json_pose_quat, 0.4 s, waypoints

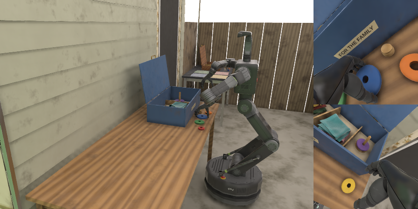R 337 -219 977, -21 0 -98, 98 0 -21, 87, tips 15 -4 124, 21 98 125, 4 98 125, -12 98 122, -28 98 106. L 312 126 796, 0 0 -100, -100 -1 0, 86, tips 15 2 125, 21 -98 126, 4 -100 126, -13 -96 122, -28 -95 107. Base. Camera -21 2176 1572, 33 -89 -31, -94 -35 1
{"right": {"position": [0.337, -0.219, 0.977], "rotation": [0.073, -0.702, -0.704, 0.076], "gripper": 0.087, "thumb": [0.015, -0.004, 0.124], "index": [0.021, 0.098, 0.125], "middle": [0.004, 0.098, 0.125], "ring": [-0.012, 0.098, 0.122], "little": [-0.028, 0.098, 0.106]}, "left": {"position": [0.312, 0.126, 0.796], "rotation": [0.001, -0.710, 0.705, 0.001], "gripper": 0.086, "thumb": [0.015, 0.002, 0.125], "index": [0.021, -0.098, 0.126], "middle": [0.004, -0.100, 0.126], "ring": [-0.013, -0.096, 0.122], "little": [-0.028, -0.095, 0.107]}, "base": [0.000, 0.000, 0.000]}

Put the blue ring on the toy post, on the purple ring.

{"right": {"gripper": 0.086, "ring": [-0.012, 0.099, 0.122]}, "left": {"position": [0.319, 0.119, 0.943], "rotation": [-0.042, -0.695, 0.716, 0.047], "gripper": 0.071, "thumb": [0.015, -0.014, 0.127], "index": [0.021, -0.088, 0.128], "middle": [0.004, -0.095, 0.126], "ring": [-0.013, -0.094, 0.122]}}
